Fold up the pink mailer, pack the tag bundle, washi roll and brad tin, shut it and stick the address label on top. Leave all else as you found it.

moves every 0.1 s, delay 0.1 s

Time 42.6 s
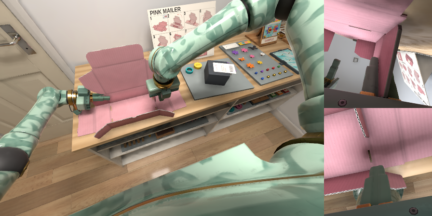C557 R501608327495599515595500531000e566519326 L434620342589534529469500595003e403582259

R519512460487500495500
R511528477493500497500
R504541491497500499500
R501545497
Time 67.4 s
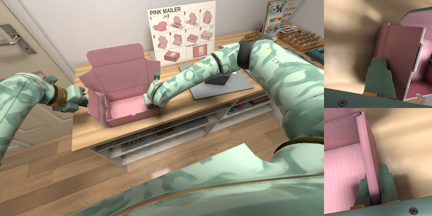C557 R490629345484584553596500528009e563552327 L426611324534587536586456525000e387584238

L514505508511494503540
L526503513511494505516
L529503515511494507500
L527505514511495509500
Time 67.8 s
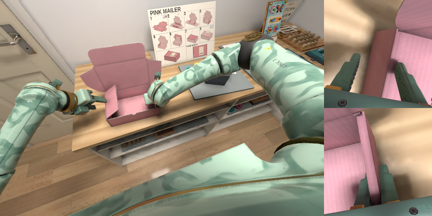C557 R491629346484584552596501528009e564552327 L432613327525582552586457526056e391589235

R498503501504499501500 L515508510508495513500
L506510506505496516500
L501514504501498518500
L499519502497500517500
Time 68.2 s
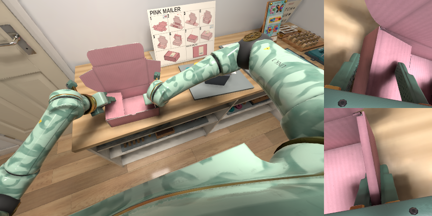C557 R490629345485584553596500528009e563552327 L437617331506579561592472528056e398595238

L495521500495500517500
L492521498495500515500
L494514498497500510500
hold
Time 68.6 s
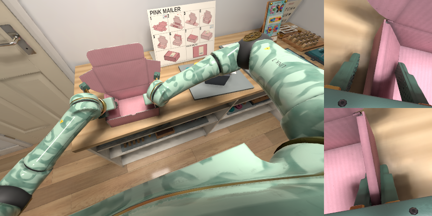C557 R490629345485584553596500528009e563551327 L436625331488582556596495528056e403596241

hold
hold
L495503499499500502460
L492504498498500504460
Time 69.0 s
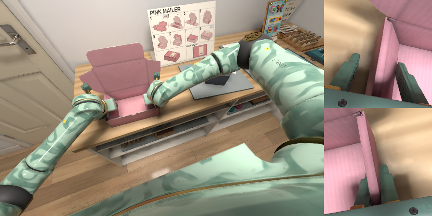C557 R490629345484584553596500529009e563551327 L435625331487582556596496528056e403597242

L493502498499499503460
L492502499499499503490
L495502499499500502491
L497501500499500502485
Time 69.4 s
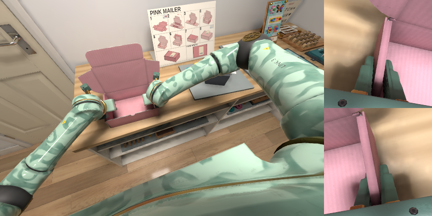C557 R490629345484584552596501529009e563552327 L434625330485582555596499528015e403597241

hold
L498501500
hold
hold
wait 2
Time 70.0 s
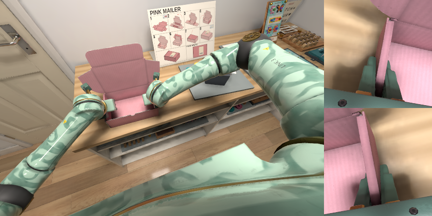C557 R490629345484584552596500528009e563552327 L434625330483582555596501529009e404597242

L499505500500501499508
L499509500
L499513500
L499515500500500500508
L499514500
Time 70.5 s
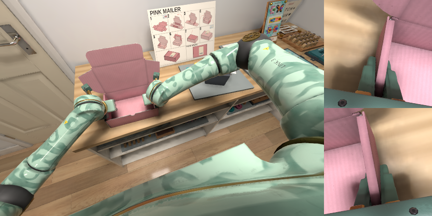C557 R490629345484584552596501528009e563552328 L434627330483582555596500529010e404597242

L498511500
L498510500
hold
hold
